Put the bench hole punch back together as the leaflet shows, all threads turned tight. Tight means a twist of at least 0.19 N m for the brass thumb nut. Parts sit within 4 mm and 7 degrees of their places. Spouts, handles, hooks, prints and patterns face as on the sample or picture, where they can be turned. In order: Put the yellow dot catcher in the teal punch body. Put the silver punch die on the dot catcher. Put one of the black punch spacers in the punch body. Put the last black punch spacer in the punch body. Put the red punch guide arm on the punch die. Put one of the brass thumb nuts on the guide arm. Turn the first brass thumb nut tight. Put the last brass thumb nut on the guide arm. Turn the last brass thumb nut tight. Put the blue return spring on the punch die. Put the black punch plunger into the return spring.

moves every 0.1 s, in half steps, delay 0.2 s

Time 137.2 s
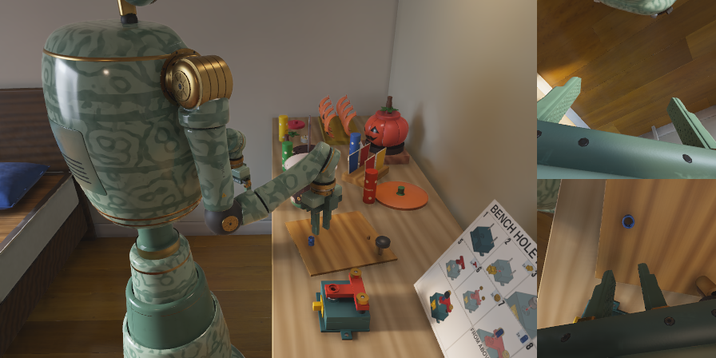C529 R529675486501600499577500563030e468639451 L465692562500600500428500569110e393636551

R489534523
R498516504
hold
hold
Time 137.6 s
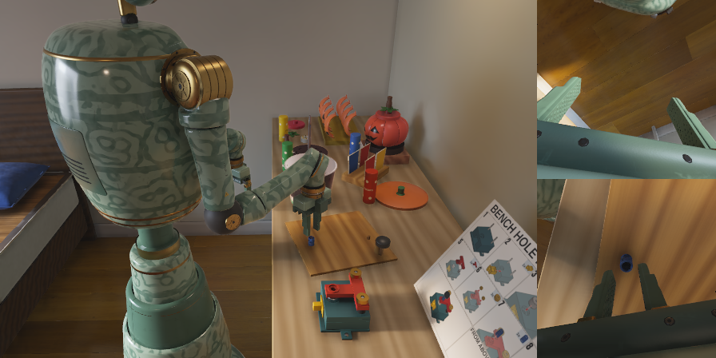C529 R525684495501600499575500566030e468639452 L465692562500600500428500569110e393636551

hold
R500506500
R500514500
R500528498
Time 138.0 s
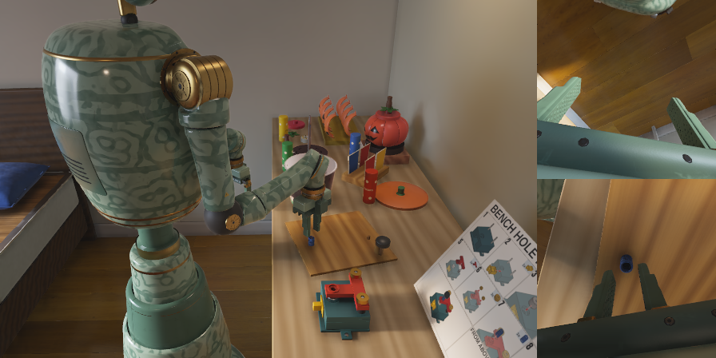C529 R525684495501600500575499566030e468639452 L465692562500600500428500569110e393636551

R500536498e512498483
R498530500e510498487
R500518500500500500500e507498493
R500508500
